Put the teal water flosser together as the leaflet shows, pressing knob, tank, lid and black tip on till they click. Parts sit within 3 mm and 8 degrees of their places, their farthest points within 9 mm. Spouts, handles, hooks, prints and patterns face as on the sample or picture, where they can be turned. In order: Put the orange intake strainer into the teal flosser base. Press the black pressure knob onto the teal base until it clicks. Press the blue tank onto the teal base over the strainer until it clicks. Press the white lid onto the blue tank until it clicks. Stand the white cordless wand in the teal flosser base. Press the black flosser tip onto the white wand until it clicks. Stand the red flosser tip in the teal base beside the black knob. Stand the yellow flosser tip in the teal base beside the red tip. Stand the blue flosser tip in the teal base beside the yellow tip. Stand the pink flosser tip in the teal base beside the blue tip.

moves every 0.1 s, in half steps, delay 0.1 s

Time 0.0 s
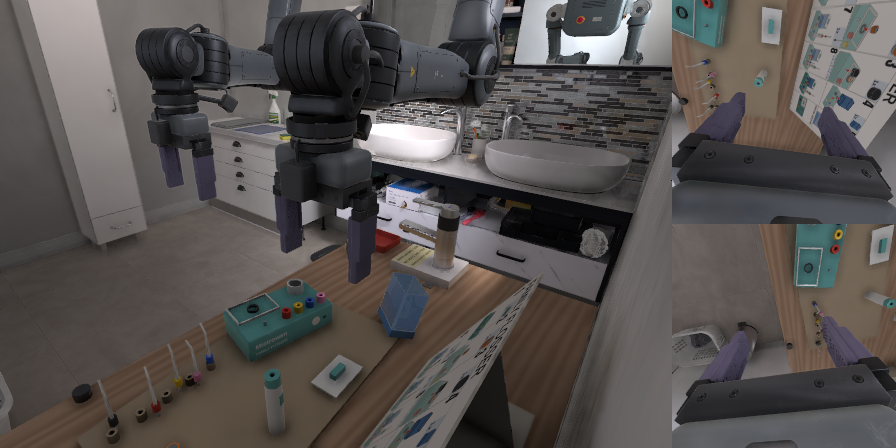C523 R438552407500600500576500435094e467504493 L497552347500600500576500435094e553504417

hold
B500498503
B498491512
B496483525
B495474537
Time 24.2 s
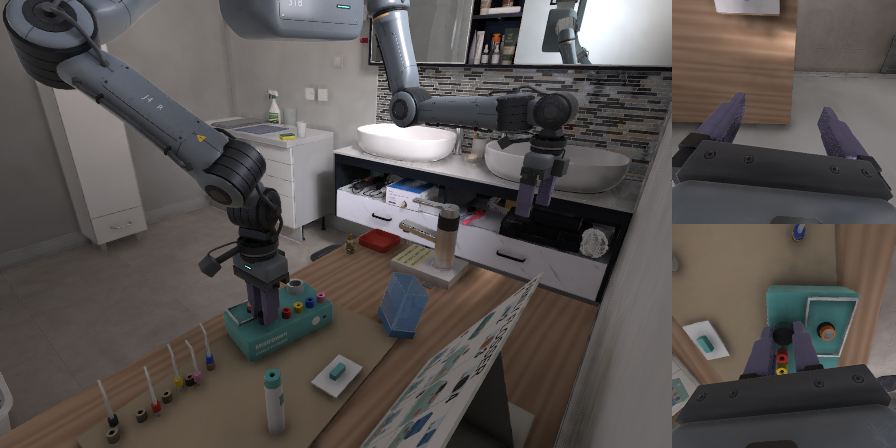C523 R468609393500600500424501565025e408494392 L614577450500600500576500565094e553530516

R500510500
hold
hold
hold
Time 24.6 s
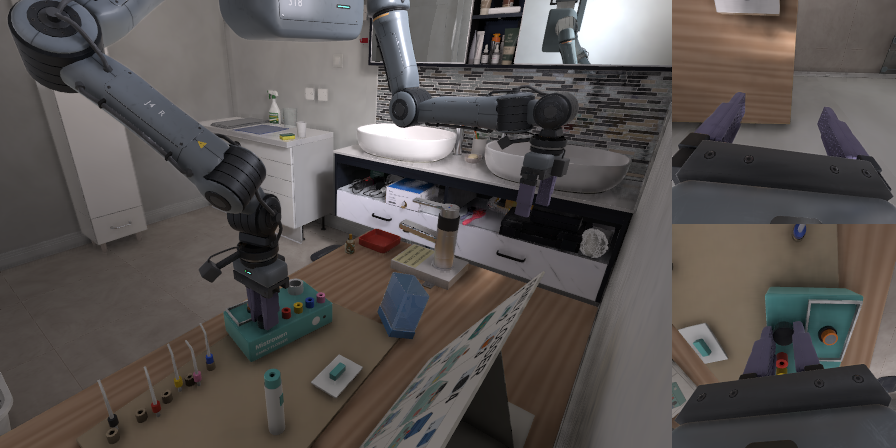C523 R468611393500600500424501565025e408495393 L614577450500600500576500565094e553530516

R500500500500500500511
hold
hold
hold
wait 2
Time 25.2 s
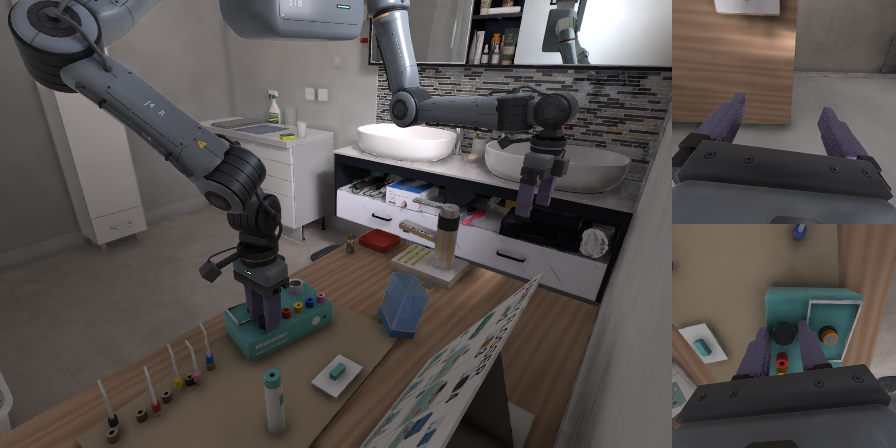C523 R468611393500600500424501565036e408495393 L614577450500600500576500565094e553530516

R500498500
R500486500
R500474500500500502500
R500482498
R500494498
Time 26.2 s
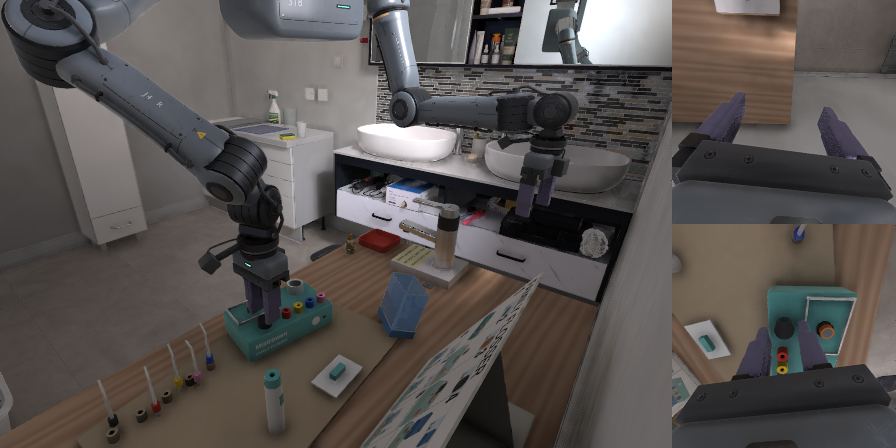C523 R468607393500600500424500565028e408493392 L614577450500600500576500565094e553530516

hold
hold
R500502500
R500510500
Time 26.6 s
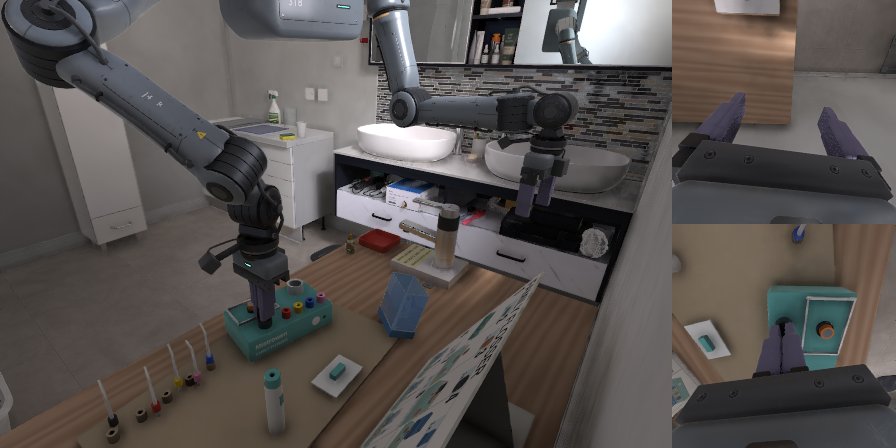C523 R468607393500600500424500565006e408493392 L614577450500600500576500565094e553530516

R500518502
R500522502
R500526500
R500528500
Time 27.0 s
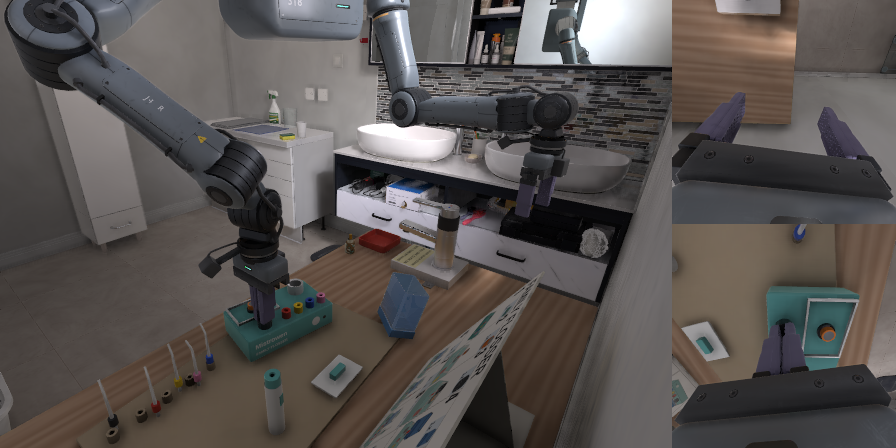C523 R468609393500600500424500565006e408494393 L614577449500600500576500565094e553529516

hold
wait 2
R500504502
R504480502500496500540
R518462506502488502540
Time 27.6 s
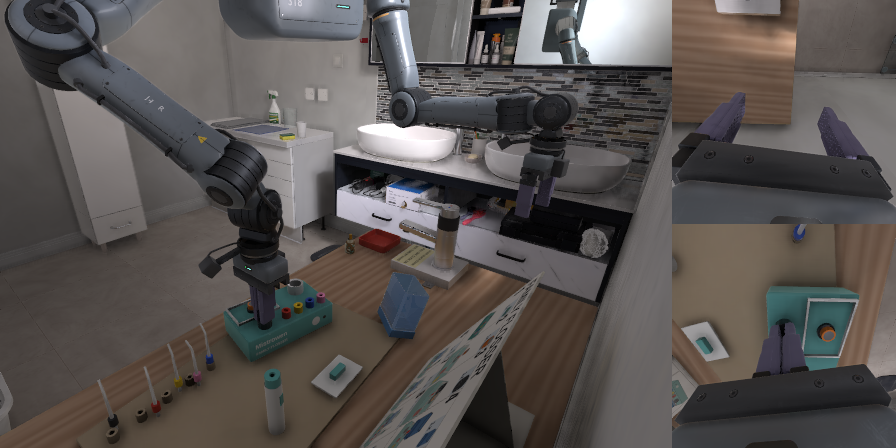C523 R468609393499600500424500565006e408494392 L614578450500600500576500565094e553530516

R536454507502484504540
R562464515504478506540e558506483
R582474523504472508540
R594482524504468508540
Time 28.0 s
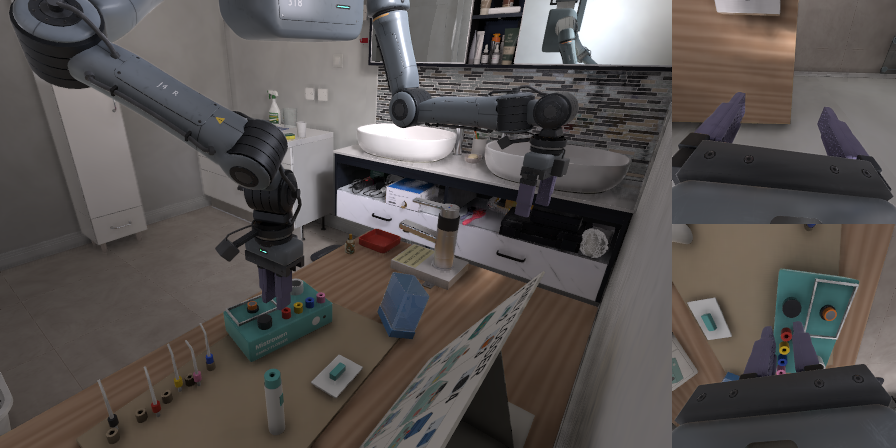C523 R479600395496600502415495553039e419495389 L614577450500600500576500565094e553529516

R598486526504468510529
R598486528504470510500e626510498
R600486528504470508500e636486494
R600486524502470510500e642470499
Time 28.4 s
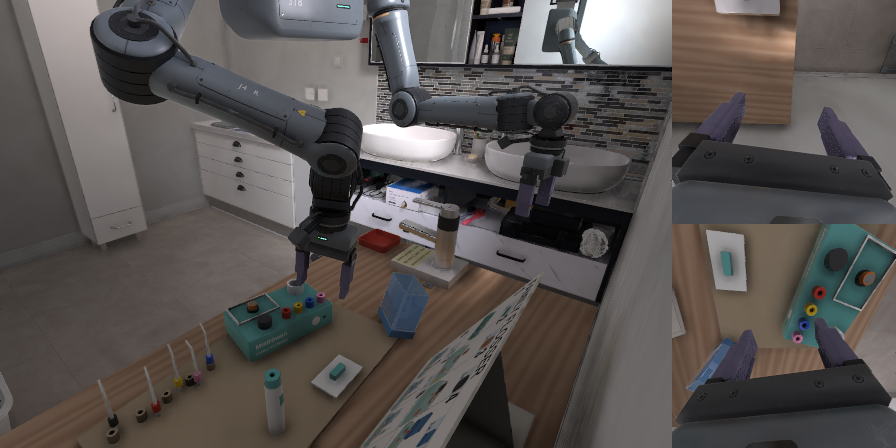C523 R498597401489599503406489533075e439498388 L614577450500600500576500565094e553529516

R600486524502470510500e646462511
R600488526502468510500e644456527
R598488526502468510500e641452545
R594490524500470508500e629462560
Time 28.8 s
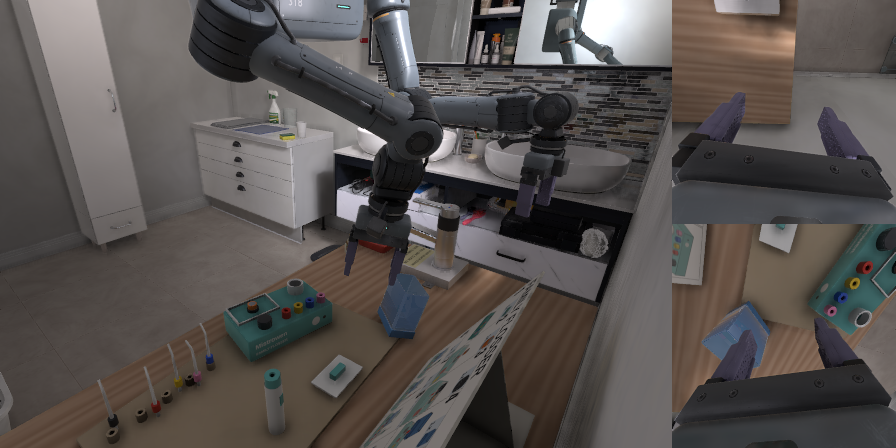C523 R523594406480598501402480506075e479488393 L614577450500600500576500565094e553529516

R586496520500472508500e609482576
R562508515500476508500
R540518511498480506500
R516522504498488504500
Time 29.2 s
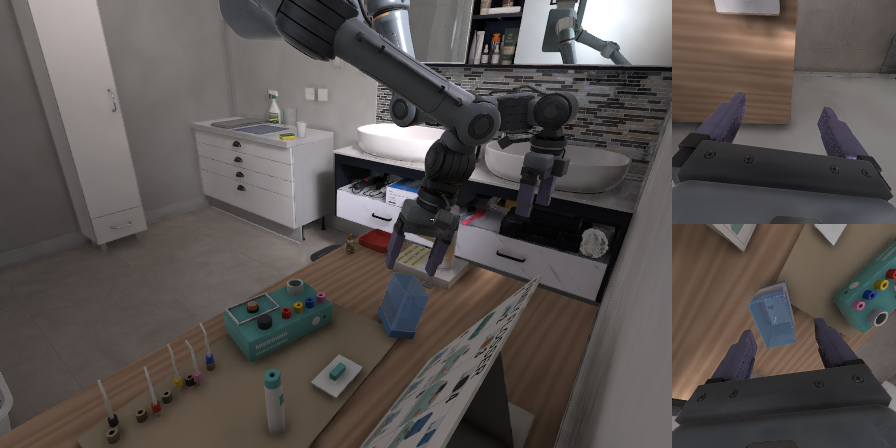C523 R539594410474597497404474487075e498486409 L614577450500600500576500565094e553529516

R502518502
R498510498500498500500
hold
hold
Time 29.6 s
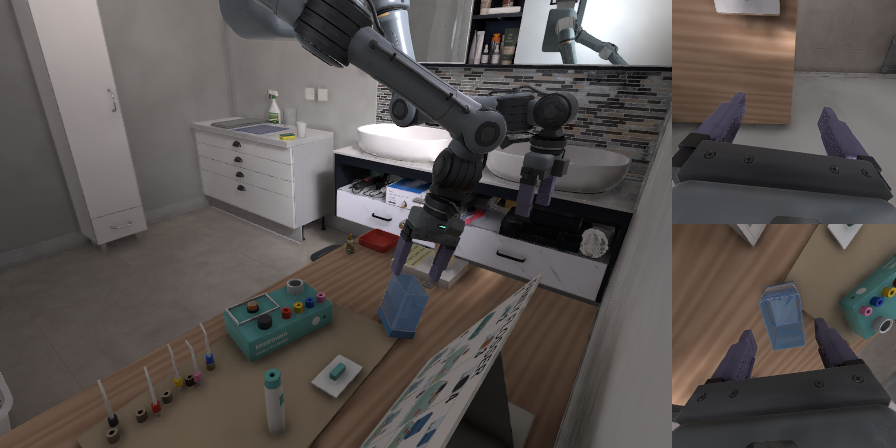C523 R540597410473596495405473483075e500488412 L614577450500600500576500565094e553529516

hold
R496512500
R492524500
R488540500500500498500
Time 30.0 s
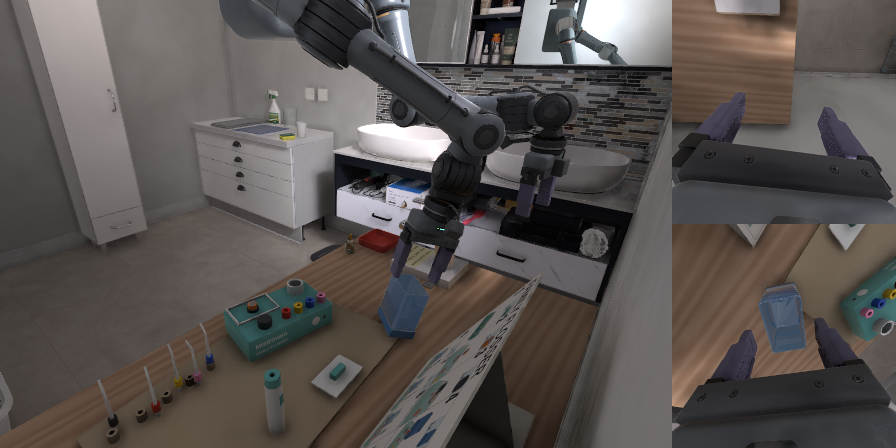C523 R540599410473596495405473483075e500488412 L614577450500600500576500565094e553529516

R486554498
R484562498
R484562498
R484556498
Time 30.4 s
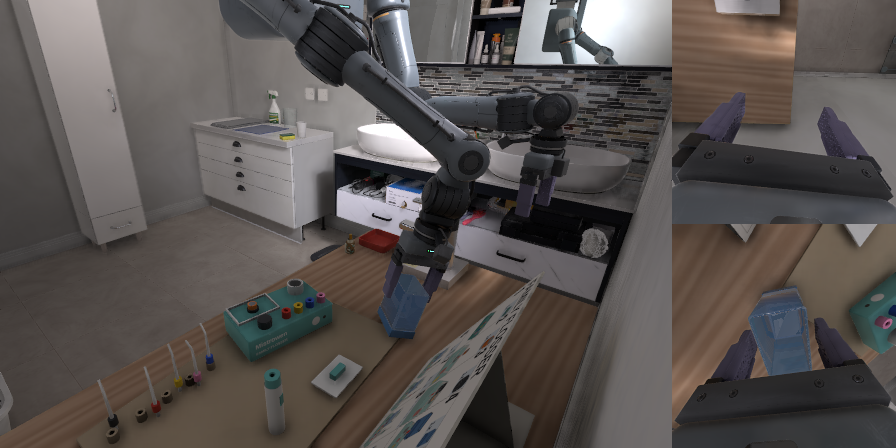C523 R536613410474596495405474483075e500497421 L614577450500600500576500565094e553529516

R480550498498502502500e509540582
R492536498498500500500e509532578
R504520500
R502510496500500500479
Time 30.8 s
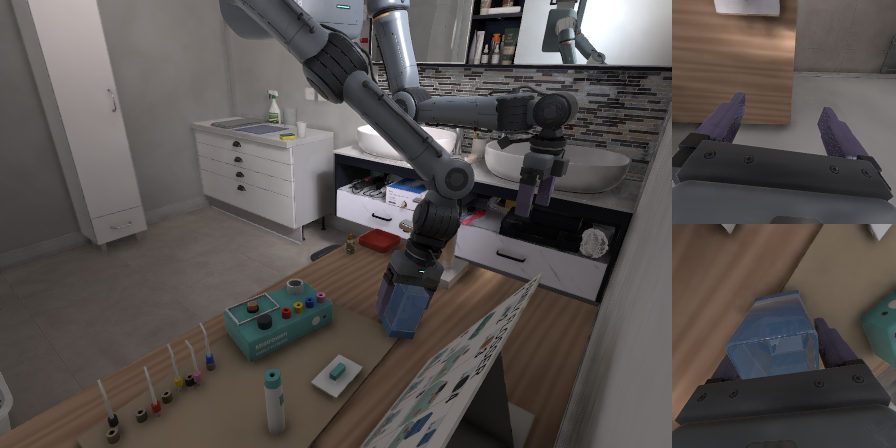C523 R534621410474596495405474483075e501503435 L614577450500600500576500565094e553529516

R498506496e498498492
R498504500500500500500e500496488
Re498498494
hold
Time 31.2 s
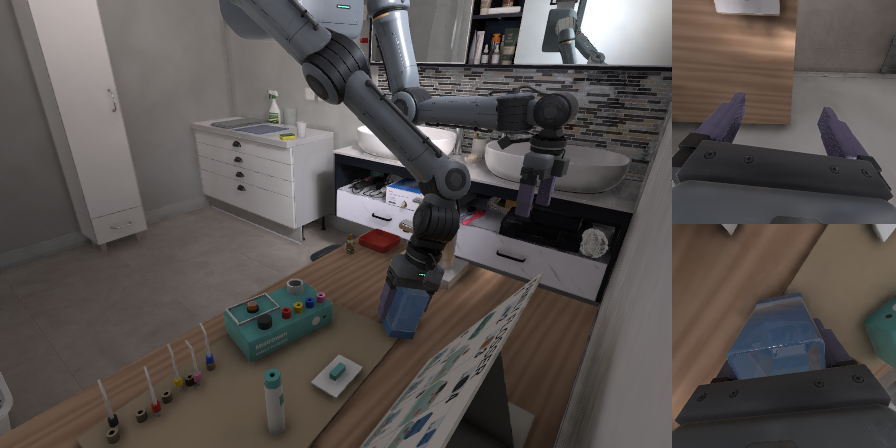C523 R534622409474596495405473483060e501503434 L614577450500600500576500565094e553530516

hold
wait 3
R500494500500502498500e498496486
R496484502500504500500e495488464
R496466500500506500500e481480420
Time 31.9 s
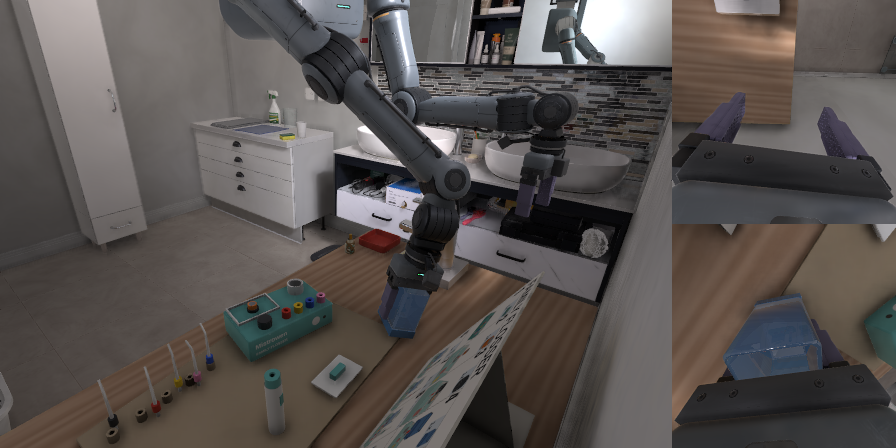C523 R533621409475597495405474484057e501503433 L614578450500600500576500565094e553529516

R502452500500510498500e470470399
R502444496500514496500
R484442502502522494500
R462442501502530492500
